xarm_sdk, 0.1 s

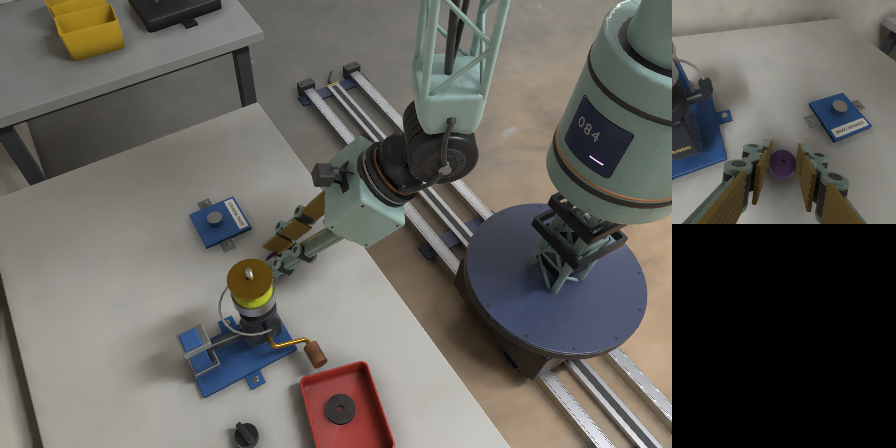R 775 -43 842, 58 -31 -75, -48 -88 0, 34. Camera 924 438 1582, -28 -53 -80, -88 47 0
arm.set_servo_cartesian([774.9, -43.3, 842.0, -179.9, -41.0, -28.5])
arm.set_gripper_position(164)

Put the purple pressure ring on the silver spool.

arm.set_servo_cartesian([774.9, -43.3, 860.0, -179.9, -40.8, -28.5])
arm.set_gripper_position(118)
